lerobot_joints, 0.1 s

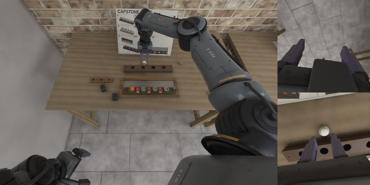R joints 87 48 -112 43 -72 15 -40, 551 -565 910, -1 -1 -100, -79 -62 1, 36. L joints 140 21 -132 134 -45 21 -155, 340 120 1077, 0 0 -100, 20 -98 0, 94. Torso joints 455. Base. Head -52 63. Camera 199 -50 1568, 28 -36 -89, -79 -62 0
{"right_j1.pos": 86.7, "right_j2.pos": 48.0, "right_j3.pos": -111.7, "right_j4.pos": 43.1, "right_j5.pos": -71.9, "right_j6.pos": 15.4, "right_j7.pos": -40.1, "right_grip.pos": 39, "left_j1.pos": 140.3, "left_j2.pos": 21.1, "left_j3.pos": -132.1, "left_j4.pos": 134.2, "left_j5.pos": -44.8, "left_j6.pos": 21.2, "left_j7.pos": -154.7, "left_grip.pos": 100, "t1.pos": 455.2, "forward.pos": 0.0, "left.pos": 0.0, "turn_left.pos": 0.0, "pan.pos": -51.9, "tilt.pos": 63.0}

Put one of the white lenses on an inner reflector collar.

{"right_j1.pos": 83.9, "right_j2.pos": 46.8, "right_j3.pos": -111.7, "right_j4.pos": 40.6, "right_j5.pos": -69.4, "right_j6.pos": 16.3, "right_j7.pos": -40.5, "right_grip.pos": 39, "left_j1.pos": 140.3, "left_j2.pos": 21.1, "left_j3.pos": -132.1, "left_j4.pos": 134.2, "left_j5.pos": -44.8, "left_j6.pos": 21.2, "left_j7.pos": -154.7, "left_grip.pos": 100, "t1.pos": 455.1, "forward.pos": 0.2, "left.pos": 0.1, "turn_left.pos": 0.0, "pan.pos": -51.8, "tilt.pos": 63.0}
